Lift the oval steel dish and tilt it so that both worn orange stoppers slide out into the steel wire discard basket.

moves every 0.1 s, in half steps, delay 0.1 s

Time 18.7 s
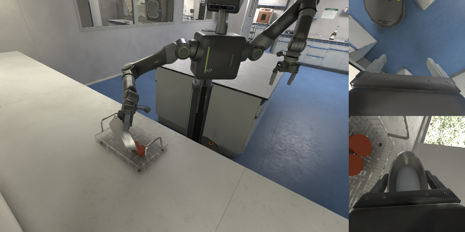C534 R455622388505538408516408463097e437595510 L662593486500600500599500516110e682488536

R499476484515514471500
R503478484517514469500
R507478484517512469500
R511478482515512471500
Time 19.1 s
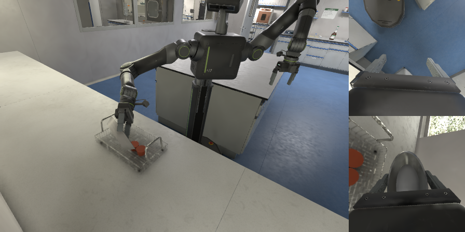C534 R454618384506549413490413451097e437592503 L662593486500600500599500516110e683488536

R513480482515510471500
R517482483517508469500
R521482483517508467500
R525482483515508467500
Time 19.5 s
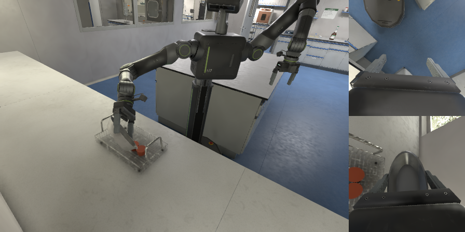C534 R457615379512557419467425442097e439592494 L662593486500600500599500516110e683488536

R529486483515506469500
R533488483517506469500
R537488481517504467500
R543490481515502467500
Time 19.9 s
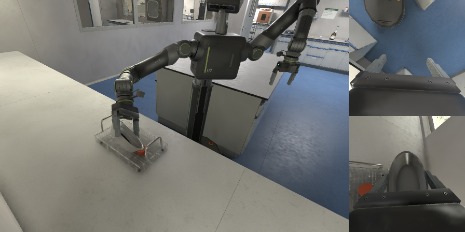C534 R464612375523563426448444436097e444594485 L662593486500600500599500516110e683488536

R547492480517502467500
R553492478517500469500
R561494474517498469500
R569498472517498467500
